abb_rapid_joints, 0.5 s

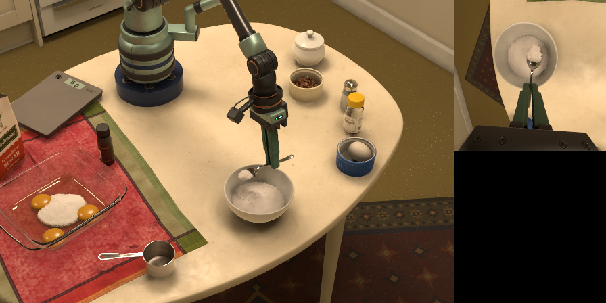R joints -45 33 96 40 -86, 350 347 99, 13 13 -98, -75 -63 -19, 6. Camera 1506 404 1190, -73 -10 -68, -13 99 -1
MoveAbsJ [-44.7,32.6,96.5,40.0,-85.6], vmax, fine, tool0;
g_MoveTo 5.8;

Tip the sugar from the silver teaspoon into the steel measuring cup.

MoveAbsJ [-44.8,30.9,98.7,39.7,-92.9], vmax, fine, tool0;
g_MoveTo 0.4;
